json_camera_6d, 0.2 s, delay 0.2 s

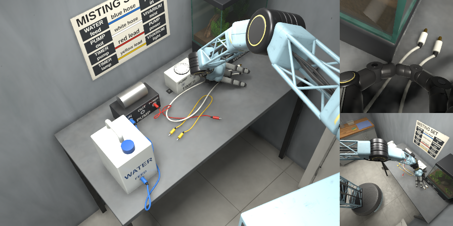R 236 -187 1539, 44 2 90, 87 26 -43, 0, tips 0 -12 159, 30 121 161, 0 6 162, -30 121 160. Camera 1106, -8 -63 -78
{"arm": {"position": [0.236, -0.187, 1.539], "rotation": [0.241, -0.966, -0.093, 0.866, 0.258, -0.428], "gripper": 0.000, "thumb": [0.000, -0.012, 0.159], "index": [0.030, 0.121, 0.161], "middle": [0.000, 0.006, 0.162], "ring": [-0.030, 0.121, 0.160]}}

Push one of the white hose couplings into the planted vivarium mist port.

{"arm": {"position": [0.238, -0.188, 1.535], "rotation": [0.253, -0.962, -0.100, 0.866, 0.271, -0.420], "gripper": 0.000, "thumb": [0.000, -0.007, 0.158], "index": [0.030, 0.124, 0.157], "middle": [0.000, 0.003, 0.160], "ring": [-0.030, 0.125, 0.156]}}
